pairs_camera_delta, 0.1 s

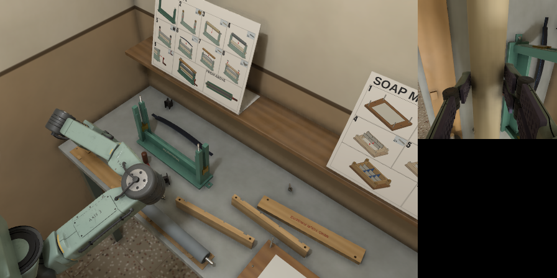R -371 25 1296, 34 31 89, 57 -82 7, 44. Base. Camera 1911, -2 -66 -75

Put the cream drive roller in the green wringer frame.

position x=+44 y=-27 z=-24 rotation rx=+3.0 ry=+2.9 rz=-2.0 grip=-9 | base forward=+0 left=+0 turn_left=+0.0
